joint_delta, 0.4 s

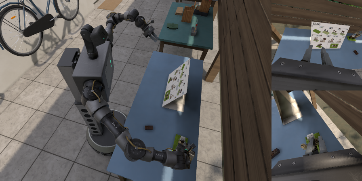R joints 71 49 -80 49 -48 39 -141, 679 -405 130, 41 69 -60, 86 -51 0, 14. L joints 112 91 -88 125 -55 5 -78, 493 433 389, 72 -38 -57, -47 -88 0, 30. Torso joints 734. Base. Camera 343 -764 1170, -2 62 -79, 100 3 0

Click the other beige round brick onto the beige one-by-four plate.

R501499498499498499500515 B500500500
